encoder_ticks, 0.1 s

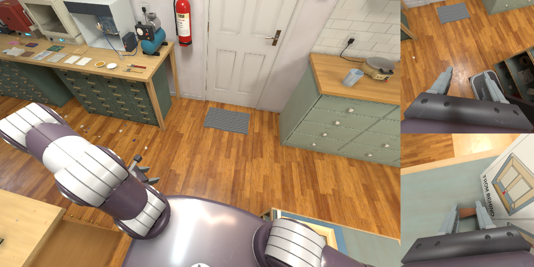R joints 107 87 10 57 129 13 36, -79 -760 30, 0 -58 -82, -100 0 0, 39. L joints 71 21 45 127 98 35 -23, 233 305 213, 50 -28 -82, -50 -87 -1, 66. Torso joints 883. Base. Camera 10 15 930, 57 14 -81, 23 -97 0
3269,3040,2157,2698,3515,2192,2458,39,2857,2285,2563,3489,3163,2444,1786,66,883,0,0,2048

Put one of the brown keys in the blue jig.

3266,2946,2212,2753,3549,2207,2412,29,2857,2286,2562,3489,3163,2444,1787,66,883,0,0,2048
